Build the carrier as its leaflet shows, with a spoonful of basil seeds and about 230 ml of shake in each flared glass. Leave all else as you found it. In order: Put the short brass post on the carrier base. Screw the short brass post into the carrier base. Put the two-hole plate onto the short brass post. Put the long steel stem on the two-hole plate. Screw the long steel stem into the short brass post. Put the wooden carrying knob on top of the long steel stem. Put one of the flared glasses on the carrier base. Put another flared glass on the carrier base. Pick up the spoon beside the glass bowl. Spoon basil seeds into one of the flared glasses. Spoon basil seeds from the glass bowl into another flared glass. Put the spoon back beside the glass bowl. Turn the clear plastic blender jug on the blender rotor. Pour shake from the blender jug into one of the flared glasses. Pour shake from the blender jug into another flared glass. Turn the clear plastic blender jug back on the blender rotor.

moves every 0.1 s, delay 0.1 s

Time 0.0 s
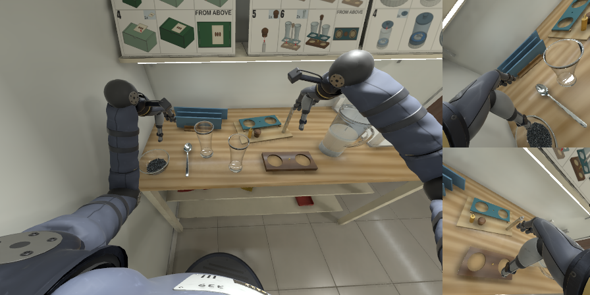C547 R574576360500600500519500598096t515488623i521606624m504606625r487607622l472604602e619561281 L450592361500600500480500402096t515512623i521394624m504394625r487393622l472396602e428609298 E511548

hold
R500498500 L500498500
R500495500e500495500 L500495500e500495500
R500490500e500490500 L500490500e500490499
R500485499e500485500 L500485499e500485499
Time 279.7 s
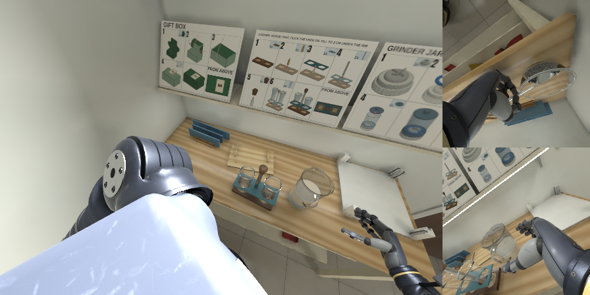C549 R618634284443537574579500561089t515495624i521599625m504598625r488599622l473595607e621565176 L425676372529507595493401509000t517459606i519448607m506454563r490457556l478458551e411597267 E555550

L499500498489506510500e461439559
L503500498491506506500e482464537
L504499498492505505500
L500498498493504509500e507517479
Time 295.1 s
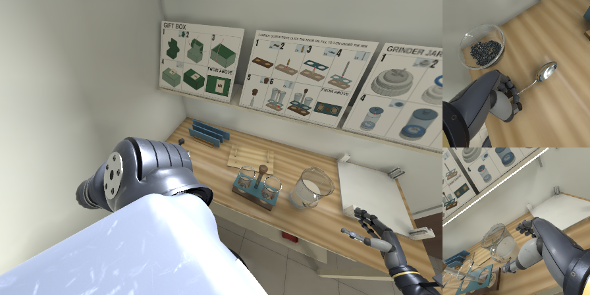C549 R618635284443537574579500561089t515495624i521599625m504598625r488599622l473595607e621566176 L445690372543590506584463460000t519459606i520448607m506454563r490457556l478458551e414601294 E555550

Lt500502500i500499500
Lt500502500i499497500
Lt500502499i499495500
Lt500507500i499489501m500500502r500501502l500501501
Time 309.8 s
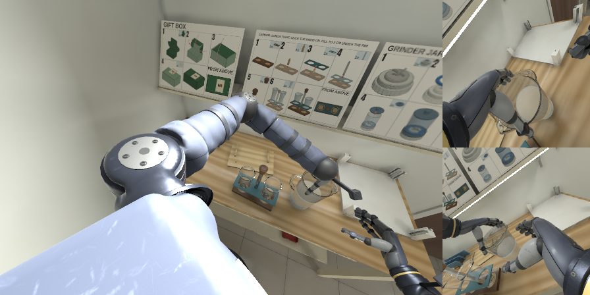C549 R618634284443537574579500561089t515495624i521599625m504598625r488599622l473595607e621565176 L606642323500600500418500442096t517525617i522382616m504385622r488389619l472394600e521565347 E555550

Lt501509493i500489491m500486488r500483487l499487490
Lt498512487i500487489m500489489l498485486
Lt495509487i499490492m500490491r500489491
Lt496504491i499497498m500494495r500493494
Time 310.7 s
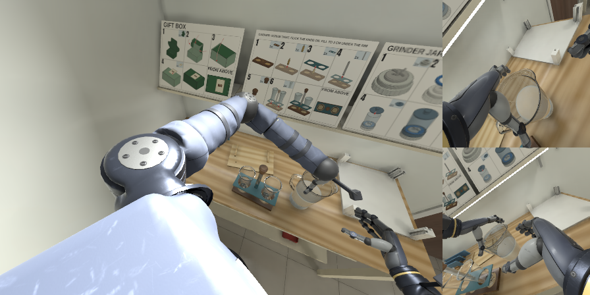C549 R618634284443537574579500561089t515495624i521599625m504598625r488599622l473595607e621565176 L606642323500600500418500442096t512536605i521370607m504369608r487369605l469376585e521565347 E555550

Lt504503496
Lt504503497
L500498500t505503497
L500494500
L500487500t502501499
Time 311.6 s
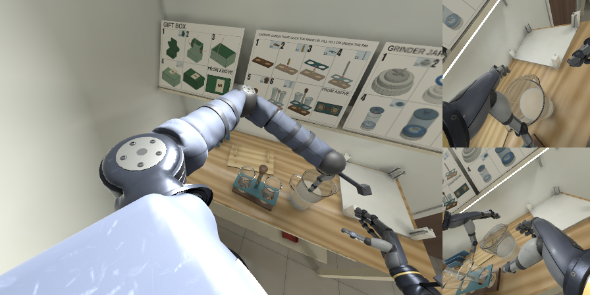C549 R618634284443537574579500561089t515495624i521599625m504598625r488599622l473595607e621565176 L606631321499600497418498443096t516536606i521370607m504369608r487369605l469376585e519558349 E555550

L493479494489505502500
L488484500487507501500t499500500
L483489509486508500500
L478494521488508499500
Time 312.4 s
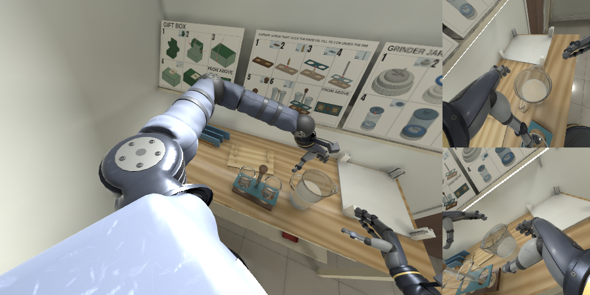C549 R618634284443537574579500561089t515495624i521599625m504598625r488599622l473595607e621565176 L588625335498595470407487465096t515536606i521370607m504369608r487369605l469376585e491556360 E555550

L466511539500505496500e458501505
R499502500 L466511537501504496500e461503502
R499504502501502500500 L467510534501504497500e464504500
R498506504502504501500 L466510533502503497500e468500499
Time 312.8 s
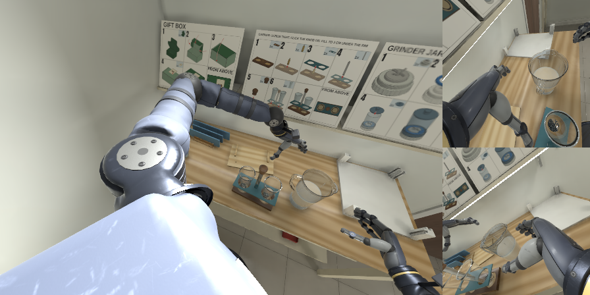C549 R618636284444536575580499560089t515495624i521599625m504598625r488599622l473595607e621567176 L574630351502595470405493471096t515536606i521370607m504369608r487369605l469376585e474558361 E555550

R495512505503505502500 L463512533503503498500
R494513508504507502500 L462511533504503498500
R493518511505509502500 L459512532504502498500
R492521512506510502500 L457513530504502499500
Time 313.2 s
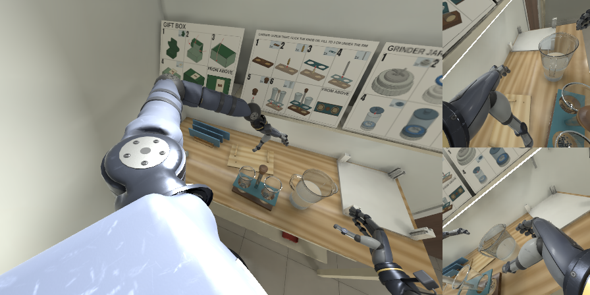C549 R616641288451530582585499552089t515495624i521599625m504598625r488599622l473595607e618576178 L557635365504597475403498474096t515536606i521370607m504369608r487369605l469376585e459558360 E555550

R492521512506510502500 L456512529505502499500
R493521512505510502500 L455512527505502500500
R493521512505511502500 L454512525505501500500
R492522512506511503500 L453511523506501500500
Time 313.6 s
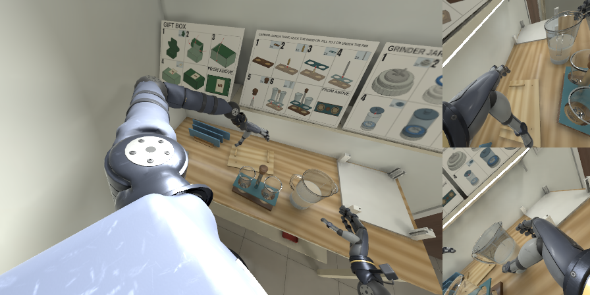C549 R613650294463522590592498538089t515495624i521599625m504598625r488599622l473595607e613589184 L538640377505598482403500476096t515536606i521370607m504369608r487369605l469376585e446557356 E555550

R491521512506511503500 L452509522507501501500
R492520512505510502500 L451508521507502502500
R492521513505510502500 L452506520507502502500
R493520512505510502500e479523522 L456504518507502502500
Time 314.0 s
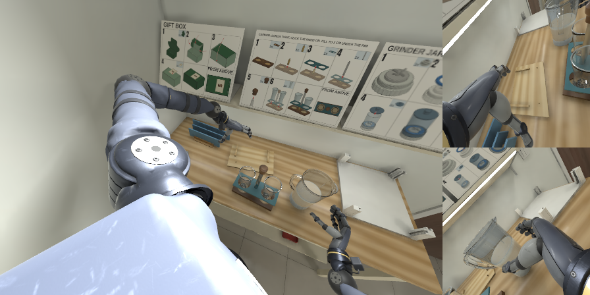C549 R610659299477513596597499524089t515495624i521599625m504598625r488599622l473595607e605601192 L517643387503600492402501479096t515536606i521370607m504369608r487369605l469376585e436553351 E555550

R494516509504508502500 L462502514506501502500
R496511506503506501500 L472502510505501502500
R497507504502504501500 L483501507
R498504502501502501500 L491500503502500501500
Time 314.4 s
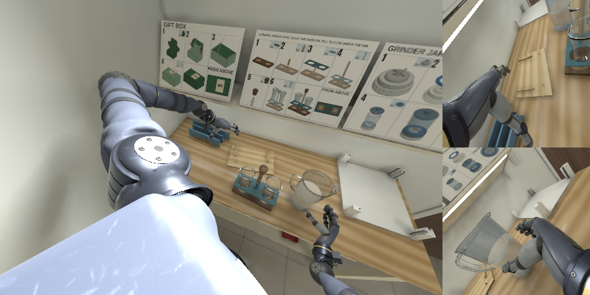C549 R609664302485507599599500515089t515495624i521599625m504598625r488599622l473595607e598607198 L504644392501600499402500480096t515536606i521370607m504369608r487369605l469376585e431550348 E555550

L496500501501500501500
hold
L501500500
hold
hold
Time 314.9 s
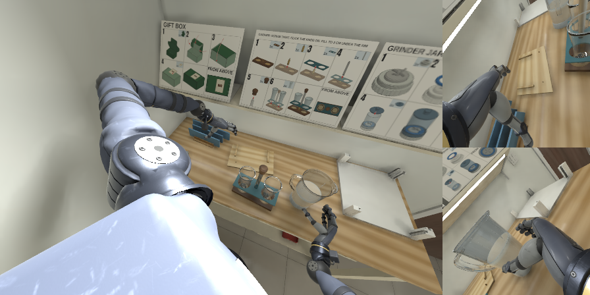C549 R608664303486507599599500514089t515495624i521599625m504598625r488599622l473595607e598608198 L503644392500600500402500480096t515536606i521370607m504369608r487369605l469376585e431550348 E555550

hold
Rt500497499i500505498m500502499
Rt499486496i501516493m500511496r500506498l499506497
Rt499477489i500521489m500518492r500515494l498513493
Rt502473484i500525484m500526486r500526487l498521486
Rt500481486i500518488m500519489l498522483
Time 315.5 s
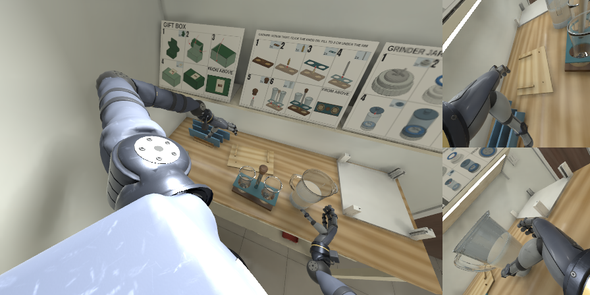C549 R608664303486507599599500514096t515478618i521616617m504612620r488609618l472603603e598608198 L503644392500600500402500480096t515536606i521370607m504369608r487369605l469376585e431550348 E555550

Rt500491491m500513491r500513492l498518483
Rt499497496m500506495r500509493
hold
R500500501m500502499
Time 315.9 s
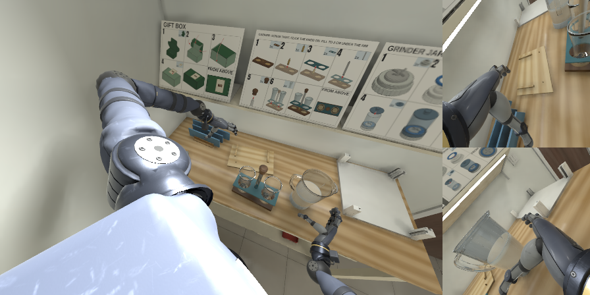C549 R608664303486507599599500514096t515464607i521630608m504629609r488629606l469624585e598608198 L503644392500600500402500480096t515536606i521370607m504369608r487369605l469376585e431550348 E555550

R500500506r500501499
R499501513500499500500
R498501521500498500500
R497502526
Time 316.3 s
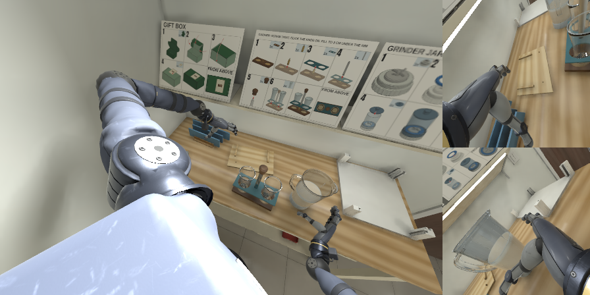C549 R608664307485507599599500515096t515464606i521630607m504631608r488631604l469625584e596608203 L503644392500600500402500480096t515536606i521370607m504369608r487369605l469376585e431550348 E555550

R496502526500499500500
R496502524
R497501522
R497501520
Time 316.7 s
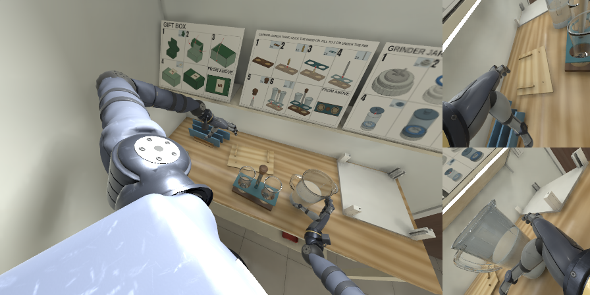C549 R606665317483507598599500517096t515463606i521630607m504630608r488631604l469625584e591610212 L503644392500600500402500480096t515536606i521370607m504369608r487369605l469376585e431550348 E555550

R497501515
R498501510
hold
R500500501
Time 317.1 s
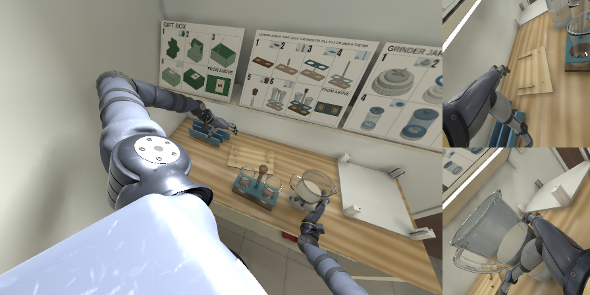C549 R605666323484507598599500517096t515463606i521630607m504630608r488631604l469625584e588610217 L503644392500600500402500480096t515536606i521370607m504369608r487369605l469376585e431550348 E555550

hold
Rt500504504i500494505m500495504r500496504l502496505
Rt500505505i500493506r500495504
Ri500493505m500495504r500495504l502495505
Rt500503503i500493505m500495504r500495504l501495505
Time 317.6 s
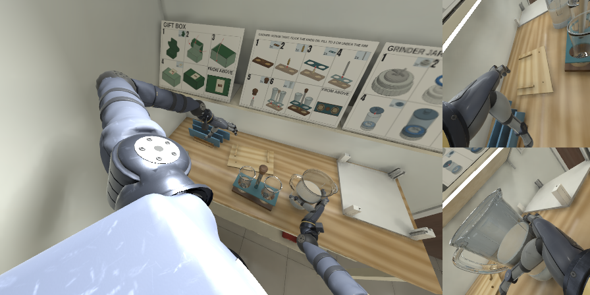C549 R605666324484507598599500516096t515467610i521624612m504626612r488627608l471621588e588610217 L503644392500600500402500480096t515536606i521370607m504369608r487369605l469376585e431550348 E555550

Rt500503502i500493504m500495504r500495504l501496504
Rt500503502i500495504m500495504r500496504
Rt500503502i500495504m500495504r500495504l500497503
Rt500503502i500496503m500495504r500495504l500496504
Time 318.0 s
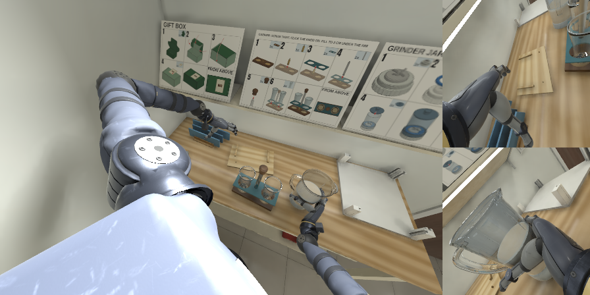C549 R605666324484507598599500516096t515471613i521617618m504620617r488621613l472616593e588610217 L503644392500600500402500480096t515536606i521370607m504369608r487369605l469376585e431550348 E555550

Rt500503502i500494504m500495504r500494504l500496504
Rt500504503i500499501m500495504r500494504l500495504
Rt500505503m500494503r500494503l500495504
Rt500505502m500494503r500494503l500496503
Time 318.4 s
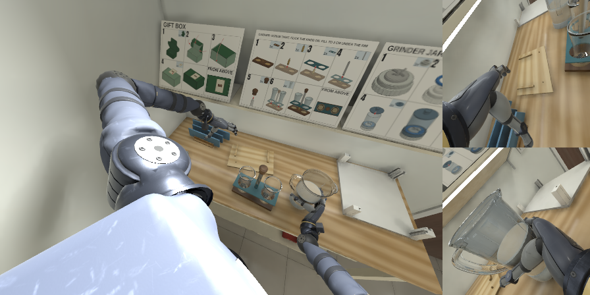C549 R606666323484507598599500516096t515475616i521615620m504614621r488615617l472611597e588610217 L503644392500600500402500480096t515536606i521370607m504369608r487369605l469376585e430550348 E555550

Rt500505503i500499500m500494503r500495503l500496503
Rt500504503m500495503r500496503l500493504
Rt500503502m500495502r500496502
Rt500505503m500495501r500494501
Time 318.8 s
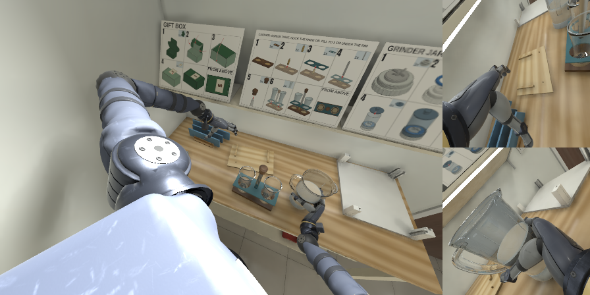C549 R605666323484507598599500516096t515481620i521615619m504607625r488608621l472603603e588610217 L503644392500600500402500480096t515536606i521370607m504369608r487369605l469376585e430550348 E555550

Rt500506503m500499500r500494500l501500500
Rt500506503r500495500l500501500
Rt501510503i500494503m500497501r500498501
Rt501526505i500486505m500491502l500502499
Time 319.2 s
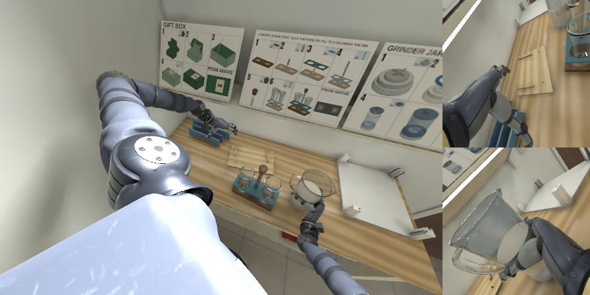C549 R605666323484507598599500516096t515484621i521615619m504608625r488605621l472604602e588610217 L503644392500600500402500480096t515536606i521370607m504369608r487369605l469376585e430550348 E555550

Rt501541503i499478506m500485501r500495502l501498501
Rt501543502i499476506m500484501r500492502l501496502
Rt501539501i500479505m500484501
Rm500484501r500492502l500498501
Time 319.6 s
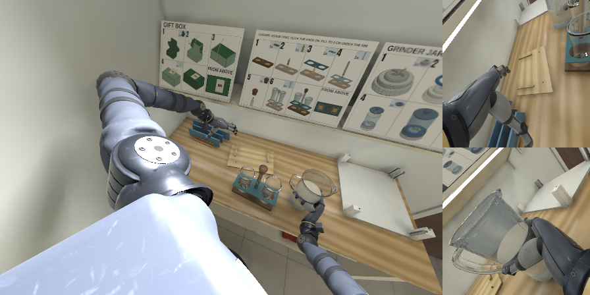C549 R605666323484507598599500516096t515492623i520610621m504606625r488605622l472603603e587610217 L503644392500600500402500480096t515536606i521370607m504369608r487369605l469376585e430550348 E555550

hold
Rt500538501l499500500
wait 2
R500498501
R501496501
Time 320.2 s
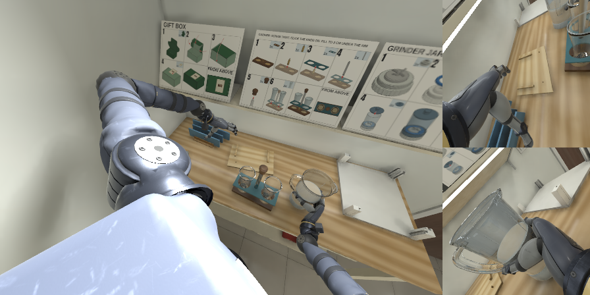C549 R605666323484507598599500516096t515492623i520610620m504607625r487605622l471603603e588610217 L503644392500600500402500480096t515536606i521370607m504369608r487369605l469376585e430550348 E555550

R501492501
R500487500
R499480496500499500500
R497476490500496501500
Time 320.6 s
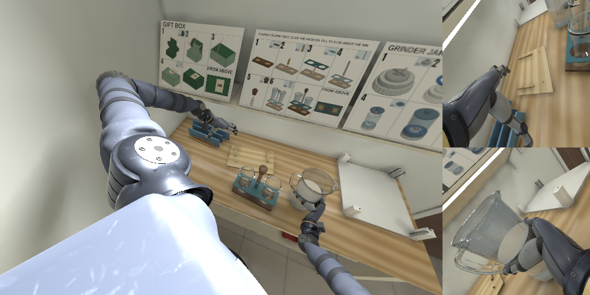C549 R605662323483507598599501517096t512492623i520610620m503607625r486606622l471604602e591608213 L503644392500600500402500480096t515536606i521370607m504369608r487369605l469376585e430550347 E555550

R494473482499493501500
R490474475499490502500e530480469
R488476468499488503500e530477466
R486478464498486504500
